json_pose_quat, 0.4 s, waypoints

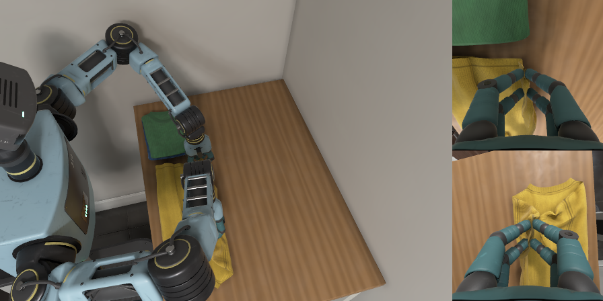R 412 -114 102, 4 -36 -93, -98 15 -9, 0, tips 18 -1 131, 19 14 131, -19 11 131, -19 -4 132. L 447 172 49, 11 0 -99, 99 -2 11, 0, tips 19 2 132, 19 -13 131, -19 -12 131, -19 4 132. Base. Camera 349 -473 1033, 15 55 -82, 97 -26 1
{"right": {"position": [0.412, -0.114, 0.102], "rotation": [0.104, 0.636, -0.750, 0.150], "gripper": 0.000, "thumb": [0.018, -0.001, 0.131], "index": [0.019, 0.014, 0.131], "middle": [-0.019, 0.011, 0.131], "ring": [-0.019, -0.004, 0.132]}, "left": {"position": [0.447, 0.172, 0.049], "rotation": [0.040, 0.713, 0.699, 0.039], "gripper": 0.000, "thumb": [0.019, 0.002, 0.132], "index": [0.019, -0.013, 0.131], "middle": [-0.019, -0.012, 0.131], "ring": [-0.019, 0.004, 0.132]}, "base": [0.000, 0.000, 0.000]}

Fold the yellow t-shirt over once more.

{"right": {"position": [0.375, -0.115, 0.083], "rotation": [0.048, 0.570, -0.807, 0.149], "thumb": [0.018, 0.034, 0.100], "index": [0.019, -0.035, 0.086], "middle": [-0.019, -0.037, 0.084], "ring": [-0.019, 0.043, 0.080]}, "left": {"position": [0.436, 0.172, 0.045], "rotation": [0.057, 0.711, 0.699, 0.054], "thumb": [0.018, -0.034, 0.100], "index": [0.019, 0.036, 0.085], "middle": [-0.019, 0.037, 0.084], "ring": [-0.019, -0.042, 0.080]}}
